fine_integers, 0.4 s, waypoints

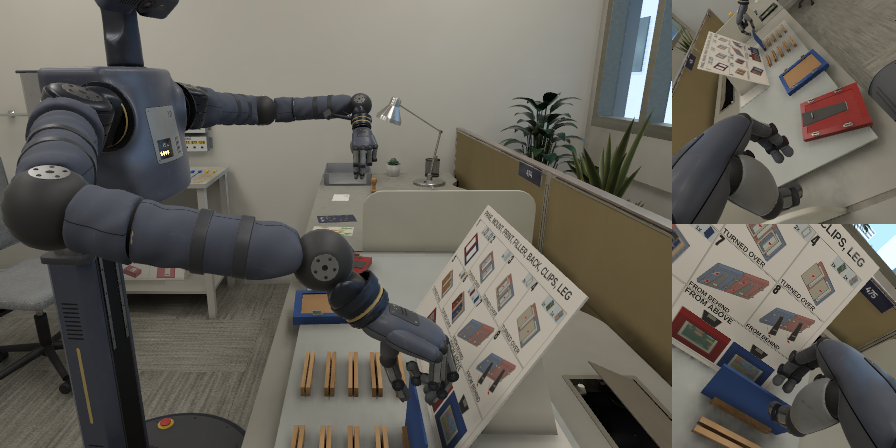R 641 -449 151, 8 0 -100, 99 8 8, 17, tips 15 31 124, 24 63 125, 6 63 126, -10 40 66, -22 39 59. L 503 445 266, 0 0 -100, -16 99 0, 32, tips 15 -23 124, 24 -70 125, 7 -71 126, -10 -40 66, -21 -39 59. Base. Camera 600 -990 541, -11 95 -29, 99 11 -1
64108,-44862,15115,20867,22697,764,1688,1502,3098,12429,2360,6321,12522,618,6251,12562,-989,4014,6591,-2157,3915,5948,50322,44474,26576,2566,-31294,19,3222,1531,-2331,12397,2358,-7037,12518,688,-7069,12570,-989,-4004,6602,-2149,-3906,5936,0,0,0

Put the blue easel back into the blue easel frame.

64253,-44759,11825,20955,22787,751,1645,1524,3122,12444,2357,6314,12523,616,6260,12568,-991,4016,6601,-2116,3915,5924,50339,44471,26568,2565,-31293,18,3211,1543,-2320,12399,2355,-6981,12517,684,-7056,12568,-990,-4007,6617,-2129,-3906,5937,0,-1,-1
